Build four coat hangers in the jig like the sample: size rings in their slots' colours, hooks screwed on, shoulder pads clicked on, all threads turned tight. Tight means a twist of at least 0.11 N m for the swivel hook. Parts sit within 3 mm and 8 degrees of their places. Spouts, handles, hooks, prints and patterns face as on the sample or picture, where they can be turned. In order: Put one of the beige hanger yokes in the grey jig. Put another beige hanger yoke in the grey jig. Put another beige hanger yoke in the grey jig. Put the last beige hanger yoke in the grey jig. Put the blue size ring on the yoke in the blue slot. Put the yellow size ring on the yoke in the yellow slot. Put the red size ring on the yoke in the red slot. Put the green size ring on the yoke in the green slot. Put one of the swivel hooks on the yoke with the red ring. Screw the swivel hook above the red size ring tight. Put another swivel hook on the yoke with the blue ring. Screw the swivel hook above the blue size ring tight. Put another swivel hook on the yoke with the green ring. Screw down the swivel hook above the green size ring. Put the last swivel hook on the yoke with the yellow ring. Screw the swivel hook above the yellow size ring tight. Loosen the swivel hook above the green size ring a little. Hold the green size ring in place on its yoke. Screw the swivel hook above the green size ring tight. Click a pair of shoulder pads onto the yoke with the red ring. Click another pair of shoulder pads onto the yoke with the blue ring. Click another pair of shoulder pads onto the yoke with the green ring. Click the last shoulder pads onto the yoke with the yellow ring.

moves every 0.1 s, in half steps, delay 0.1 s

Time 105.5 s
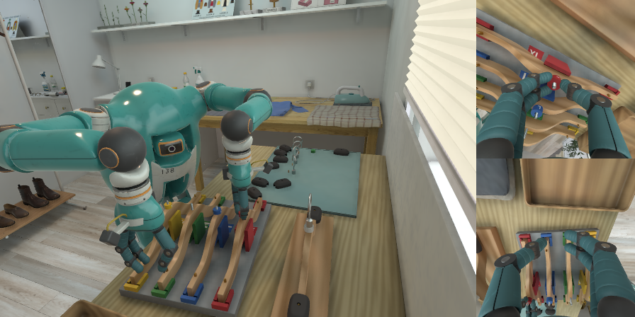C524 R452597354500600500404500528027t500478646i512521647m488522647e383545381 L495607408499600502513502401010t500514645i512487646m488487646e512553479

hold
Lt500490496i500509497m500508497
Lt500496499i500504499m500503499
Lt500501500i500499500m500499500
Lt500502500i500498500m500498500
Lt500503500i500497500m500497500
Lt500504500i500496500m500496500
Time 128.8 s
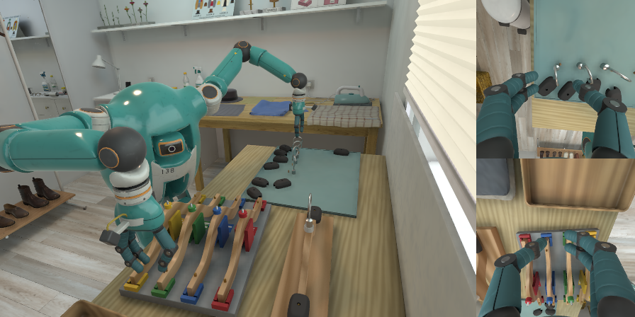C524 R452597354500600500404500528027t500478646i512521647m488522647e383545381 L563612573500600500474500403054t500536645i512465647m488465647e504521604

L500500500498440499500
L500500500500440500500
L501500498500438500500
L500500500498438499500
L500500500498440499500
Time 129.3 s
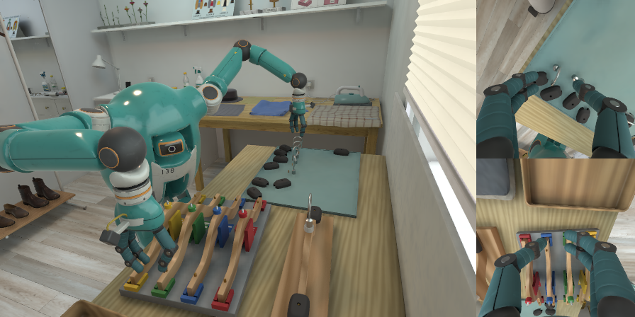C524 R452597354500600500404500528027t500478646i512521647m488522647e383545381 L563612573500600500531500405054t500536645i512465647m488465647e504519603

L498500499500440500500
L500500500500440500500e501498498
L500500500500440500500
L500500500500440500500
L500500500498438499500
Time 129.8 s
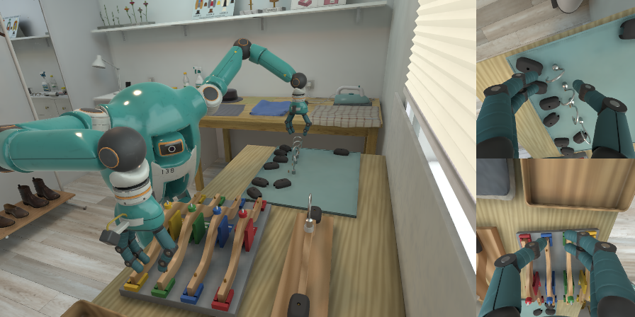C524 R452596354500600500404500528027t500478646i512521647m488522647e383545381 L563612573500600500578500437054t500536645i512465647m488465647e504518602

L501500498498438499500
L500500500500440500500
L500500500500440500500
L500500500500440500500
L500504500500446500500e503498497
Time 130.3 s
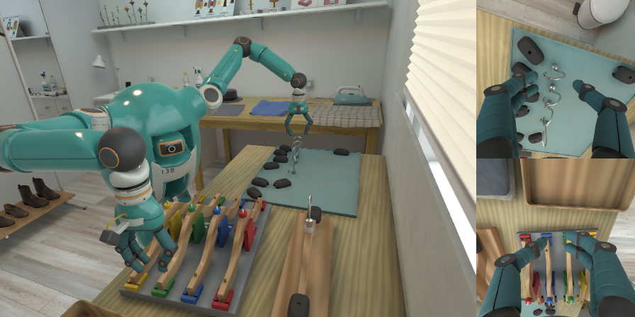C524 R452597354500600500404500528027t500478646i512521647m488522647e383545381 L563612573500600500600500491054t500536645i512465647m488465647e504515600

L500514500500454500500t500496500i500505500m500505500
L498534499498472499500t500497499i500502499m500503499
L498552499500488500500t500493499i500506499m500506499
L500562500500496500500t500499500i500501500m500502500
L503566499t500495500i500504500m500504500
